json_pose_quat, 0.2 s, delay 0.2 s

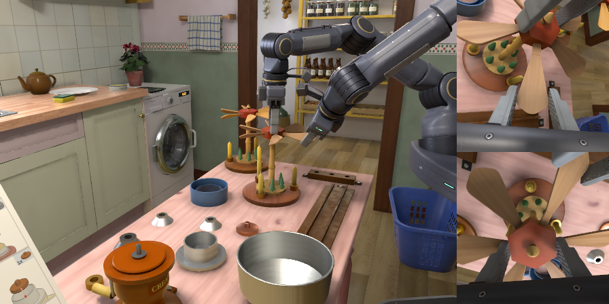R 628 -96 215, 2 -1 -100, 10 99 -1, 59. L 543 -30 202, 21 -67 -71, -51 -70 50, 40. Base. Camera 831 951 482, -7 -95 -31, -100 7 -1
{"right": {"position": [0.628, -0.096, 0.215], "rotation": [0.009, 0.051, 0.999, -0.007], "gripper": 0.059}, "left": {"position": [0.543, -0.030, 0.202], "rotation": [0.325, 0.901, -0.214, 0.193], "gripper": 0.040}, "base": [0.000, 0.000, 0.000]}

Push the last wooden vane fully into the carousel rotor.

{"right": {"position": [0.623, -0.090, 0.216], "rotation": [0.000, 0.047, 0.999, -0.006], "gripper": 0.050}, "left": {"position": [0.548, -0.035, 0.204], "rotation": [0.327, 0.899, -0.211, 0.202], "gripper": 0.030}}
